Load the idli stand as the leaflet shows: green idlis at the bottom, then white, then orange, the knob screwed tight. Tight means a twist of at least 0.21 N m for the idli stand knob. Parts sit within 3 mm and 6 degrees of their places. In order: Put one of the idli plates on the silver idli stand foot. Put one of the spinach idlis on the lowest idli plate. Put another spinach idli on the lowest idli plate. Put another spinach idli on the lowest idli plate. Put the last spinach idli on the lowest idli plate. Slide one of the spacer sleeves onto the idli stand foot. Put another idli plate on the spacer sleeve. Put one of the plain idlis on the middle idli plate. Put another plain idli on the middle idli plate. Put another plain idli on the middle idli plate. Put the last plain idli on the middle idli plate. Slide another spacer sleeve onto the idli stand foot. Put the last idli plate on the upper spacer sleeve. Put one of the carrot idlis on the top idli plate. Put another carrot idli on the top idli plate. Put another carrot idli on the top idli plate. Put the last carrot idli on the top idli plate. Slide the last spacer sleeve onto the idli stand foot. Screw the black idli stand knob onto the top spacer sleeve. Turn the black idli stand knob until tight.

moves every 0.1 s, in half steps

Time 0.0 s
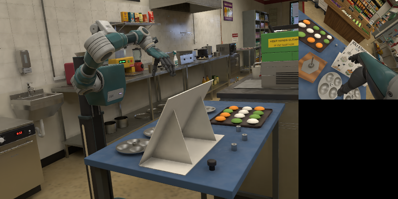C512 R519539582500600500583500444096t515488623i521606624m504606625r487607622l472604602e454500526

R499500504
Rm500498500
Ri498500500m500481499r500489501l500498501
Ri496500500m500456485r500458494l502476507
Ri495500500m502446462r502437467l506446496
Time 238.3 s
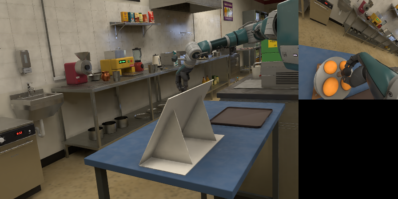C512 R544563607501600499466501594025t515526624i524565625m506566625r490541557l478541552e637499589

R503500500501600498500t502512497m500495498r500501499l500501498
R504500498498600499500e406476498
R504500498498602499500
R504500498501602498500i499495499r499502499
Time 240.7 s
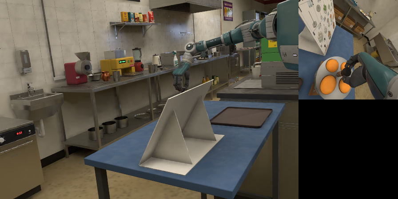C512 R544563607501600503416502446025t515526624i524566625m506566625r489543556l478542550e633497589

R501498498500590503500e565500494
R501500498499580502500
R500498497499564502500
R500498497500536500500t503511498m500496499
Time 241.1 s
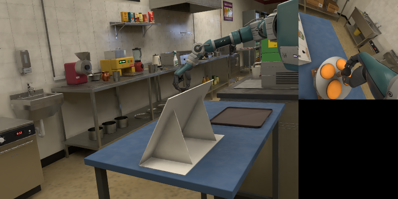C512 R544563607501600502400501496025t515526624i524566625m506566625r489543556l478542550e644496588

Rt503509498i498496498m500497499
Ri498496499
Rt502509498l500500501
Rt501506499i500497500m500498500
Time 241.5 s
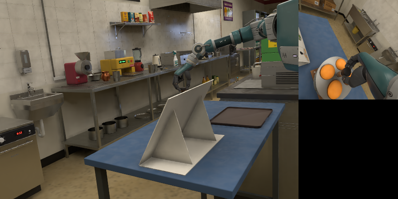C512 R544563607501600502400502498026t516526625i523566625m507566625r489543556l478542551e645495588

R500498497502496501500t500501500i500499500m500499500l501500500
R500500497500484500500t500499500i500500499m500501500l500500499
R501500496500458500500t500499500i500501500m500502500
R501500496500434500500t499498500i500502500m500503500
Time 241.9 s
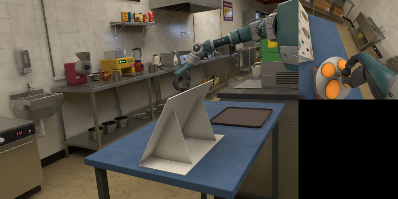C512 R544564607501600502403502477029t517523625i523567625m507567625r489543556l477542550e643496588

R502500497500416500500t499498500i500503500m500503500
R501498496500406500500
R501498496500402500500m500502500r500499502l501499503e408504505
R501498496500400500500i500501500m500502500r501498506
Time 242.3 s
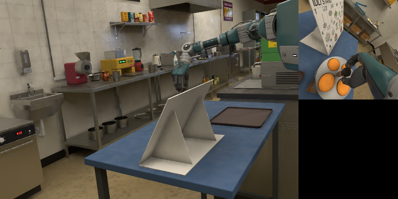C512 R544564607499600502433502425033t516522625i523570625m507570625r489543556l478542551e628497589

R502498497500400500500i500501500r500499504l501499504
R505500496501400498500t499500499r500497504l501497504
R505500496501400498500r500498504l501498504e386496478
R505498496501400498500t499500500i500501500
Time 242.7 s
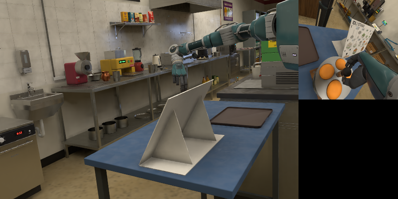C512 R544564607497600501511501401034t515522624i523571625m507571625r490539563l479539557e607498587

R504494498501400498500
R508500496502400497500r500500502l500500502
R505500496502400497500r500501502
R506498499502398497500
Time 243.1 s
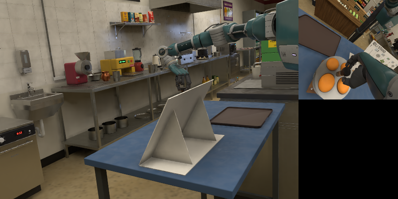C512 R544564607497600499576502435035t515522625i523571625m507571625r490540566l479539559e593497582

R506498499503398500500
R506498499503400500500
R506500499503400500500e512480504
R503498500501400498500
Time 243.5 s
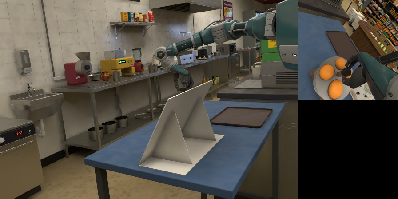C512 R545564607498600498600502506035t515522625i523571625m507571625r490540566l479539559e595494583

R501498498501400498500
R502500497500402500500
R502498497500402500500
R503498500502400501500
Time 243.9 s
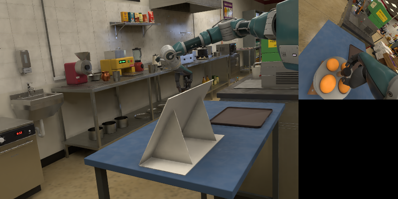C512 R544564607500600498569502572035t515522625i523571625m507571625r490540566l479539559e605492586

R501498498502400501500
R502500497500402500500
R500498497500402500500
R500498497500400500500
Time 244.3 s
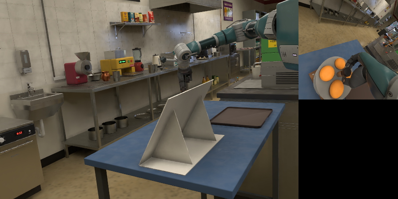C512 R544564607502600498511501599035t515522625i523571625m507571625r490540566l479539559e622495589

R501498498499400502500
R504500498499402502500e589528493
R502500497499402502500
R500498497499404502500e564526489
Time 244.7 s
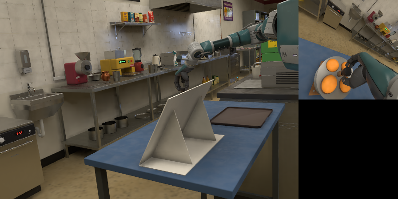C512 R544564607503600500433502574035t515522625i523571625m507571625r490540566l479539559e641500588

R500498500500414503500
R500498500499432504500
R503498500499462502500
R501498498499488502500
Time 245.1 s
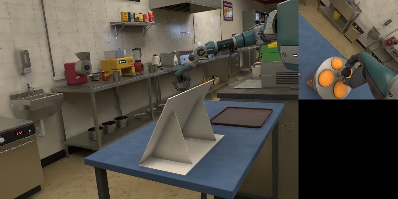C512 R544563607502600502409501540035t515522625i523571625m507571625r490540566l479539559e647503587

R501500498
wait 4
R502500497
hold
hold
R502498497t500501500i500501500
Rt500506500i500495500m500495500
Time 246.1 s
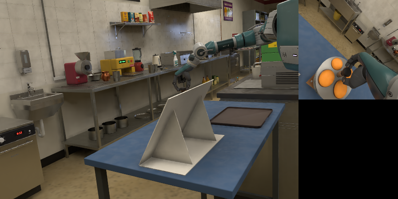C512 R544564607501600501409501541035t515522625i523572625m507571625r490540566l479539559e648503587

Ri500490500
Rt500505500m500495500
Rt500500499i500501500m500495500
Rt500504499i500499500m500499500
Rt501509498i500496499m500498499r500500499
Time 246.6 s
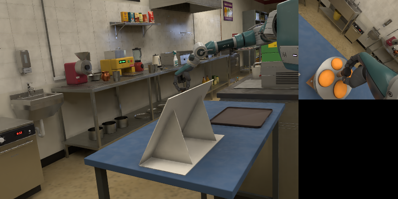C512 R544564607501600501409501541027t515524625i524566626m507566626r490540566l479539559e648503587

Rt501513497i499494498m500497498r500500497l501501498
Rt501511498i499495499
R502498497500504500500r500500497l501501497
R501498498500510500500t501509498r500500497
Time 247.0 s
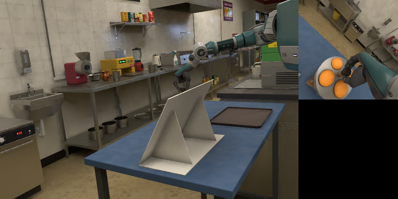C512 R544564607501600501410501543026t515526624i524566626m507566625r490540563l479540556e648503587

R501498498500528500500r500500497l500500498
R501500498500554500500r500500497l500500498
R501500498501576498500
R501500498501592498500r500501497l500501498
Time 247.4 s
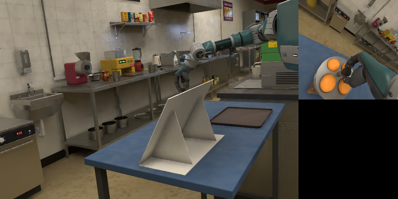C512 R544564607502600500437501577026t515526624i524566626m507566625r490540559l479540554e644501588

R501500498500598500500t501510498m499496499l500501498
R504498498500600500500t501512497i499494498m499495498l500501498
R504498498500600500500t502513497r500501498
R504500498500600497500l500501499
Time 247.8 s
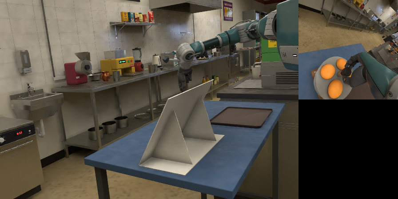C512 R544564607500600498506502600025t514526624i524566625m506566625r490542557l478541552e627497589

R504498498500600497500t502511498m500496499r499501499
R504498498500602500500t502513497r499501499
R502498497500600500500t502512498
R504498495500600500500t502513497
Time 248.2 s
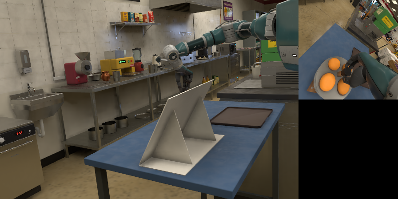C512 R544564607499600498566502575025t514526624i524565625m506566625r490542556l478542551e609495587

R504498495500600500500r500501500
R504498498498600499500
R504498495498598499500i499494499
R504498495500598500500
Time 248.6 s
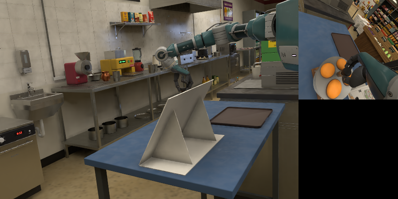C512 R544564607498600498600502500025t515526624i524566625m506566625r490543556l478542551e597497584

R504498495500600500500
R504498495500600500500e467490487
R504498495502598501500
R502498497502598501500
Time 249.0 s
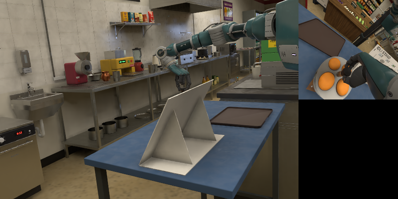C512 R544564607498600500573502432025t515526624i524565626m506565625r490543556l478542551e592496582

R502498497500598500500t502511498m500497499
R502498497500600500500t502512497i499494498
R502498497502600501500t502513497i499493498m500496499
R502498497502600501500
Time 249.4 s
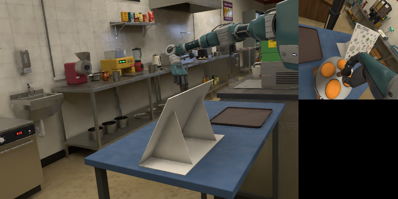C512 R544564607499600501507502400025t514526624i524566626m506566625r490543556l478542551e602498585

R502498497500600503500
R502498497500598503500
R502498497502598501500
R501498496502600501500
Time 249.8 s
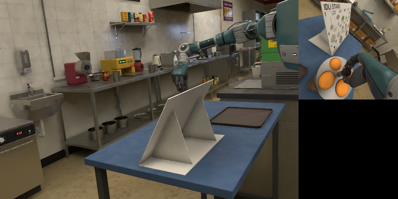C512 R544564607501600502437502422025t514526624i524566626m506566625r490543556l478542551e624497589

R502498497502598501500e591500497
R501498498500594503500t504512497
R501498498502588501500
R502498497502578501500t503511497i498494498
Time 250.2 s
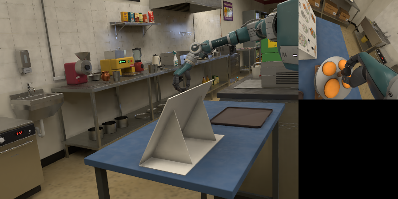C512 R544564607502600501402502479025t515526624i524566626m506566625r490543556l478542551e641496588

R501498496503558502500t502512497i498493498
R501498496502528501500
Rt502510498
Rt502508499i499494499m500497499
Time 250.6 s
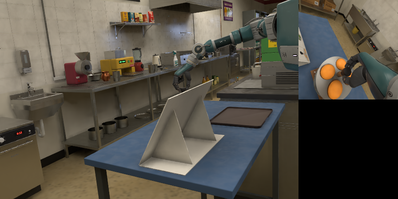C512 R544564607501600501400501498025t515526624i523566625m506566625r490543556l478542551e645495588

R501498496502500501500
Rt502509498
R502498497t502510498m500498499
hold
Re497516500
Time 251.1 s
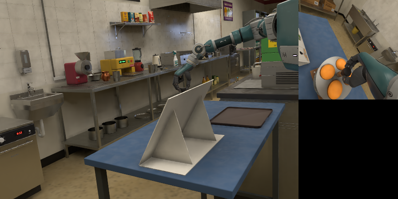C512 R544564607501600502400501498025t515526625i523566626m506566625r490543556l478542551e645495588

R500496497
hold
hold
R500496497500496500500t501505499i500497499m500499499
